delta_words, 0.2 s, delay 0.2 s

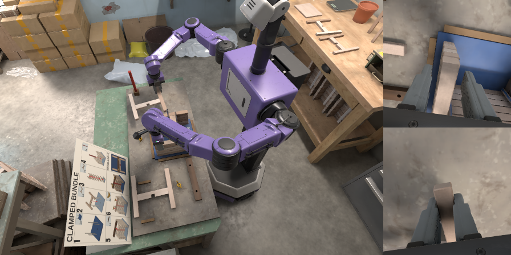R -227 960 923, 0 100 0, 94 0 34, 21. L -173 908 515, 0 100 0, -20 0 98, 43. Base. Camera 1042, -2 83 56, 100 2 0

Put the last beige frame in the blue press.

R left 3 up 20 near 18 ccw 8 close 21 L right 1 up 15 near 3 tipaway 1 cw 1 tipleft 1 B500500500
